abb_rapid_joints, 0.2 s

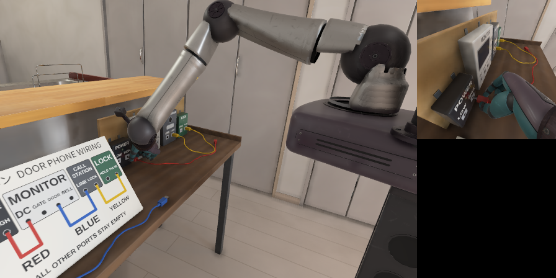R joints -12 81 27 76 71 -62 9, 656 181 744, 56 17 -81, 28 -96 -1, 3, tips 15 34 124, 16 60 125, 6 44 66, -10 42 58, -22 41 53. Torso joints 718. Camera -34 601 1127, 60 -71 -36, -74 -67 7
MoveAbsJ [-11.9,80.7,27.3,75.9,70.6,-61.8,9.3], vmax, fine, tool0;
g_MoveTo 3.2;
Set_thumb [15.5,33.9,124.3];
Set_index [15.7,59.9,125.5];
Set_middle [6.0,44.4,66.4];
Set_ring [-10.3,41.9,58.5];
Set_little [-21.6,40.6,53.2];
Set_torso [717.7];

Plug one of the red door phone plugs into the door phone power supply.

MoveAbsJ [-11.9,81.1,27.4,74.8,70.9,-61.6,8.3], vmax, fine, tool0;
g_MoveTo 0.0;
Set_thumb [16.9,39.6,123.3];
Set_index [16.7,53.6,124.3];
Set_middle [5.9,44.4,66.7];
Set_ring [-10.4,41.9,58.4];
Set_little [-21.1,40.6,53.4];
